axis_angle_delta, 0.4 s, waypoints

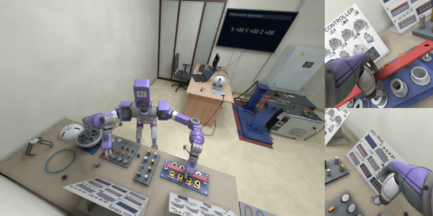R 530 -198 242, 0 0 -100, 100 0 0, 54, tips 15 13 124, 24 81 125, 6 81 125, -10 40 66. L 619 341 63, 0 -3 -100, -93 37 -1, 14, tips 18 -27 106, 18 -67 108, 6 -45 62, -10 -43 56. Base. Camera 985 86 1000, -77 8 -63, 5 100 6

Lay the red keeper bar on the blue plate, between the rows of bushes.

right position: 0.0 0.0 0.0; gripper: 5.4; thumb: 0.0 0.0 0.0; index: 0.0 0.0 0.0; middle: 0.0 0.0 0.0; ring: 0.0 0.1 0.0
left position: 0.0 0.0 -1.0; rotation: 0.32 -0.68 0.66 0.1; gripper: 0.0; thumb: 0.1 -0.9 -0.4; index: 0.1 0.9 -0.4; middle: 0.0 0.0 0.0; ring: 0.0 0.0 0.0
base: 0.0 0.0 0.0
